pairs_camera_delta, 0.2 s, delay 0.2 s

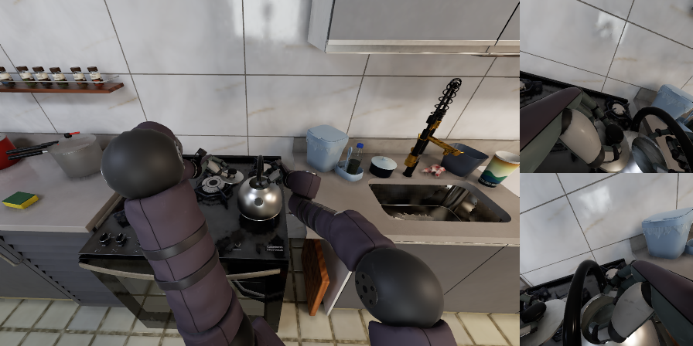R 10 21 834, -74 27 61, 39 -56 73, 36, tips 15 6 140, 15 78 141, 7 35 78, -9 32 69, -22 32 61. L -116 -5 818, 78 34 53, 27 58 -77, 17, tips 16 -15 139, 15 -57 140, 7 -37 66, -9 -36 57, -23 -36 52. Camera 678, 0 -79 -61

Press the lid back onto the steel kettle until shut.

R: position x=+13 y=-4 z=-12 grip=-1 thumb thumb_x=+0 thumb_y=+0 thumb_z=+0 index index_x=+0 index_y=+0 index_z=+0 middle middle_x=+0 middle_y=+0 middle_z=+1 ring ring_x=+0 ring_y=+0 ring_z=+1 little little_x=+0 little_y=-1 little_z=+1 | L: position x=+3 y=+0 z=+0 grip=-15 thumb thumb_x=+0 thumb_y=-9 thumb_z=-1 index index_x=+1 index_y=+9 index_z=-3 middle middle_x=+0 middle_y=+0 middle_z=+0 ring ring_x=+0 ring_y=+0 ring_z=+0 little little_x=+0 little_y=+0 little_z=+0
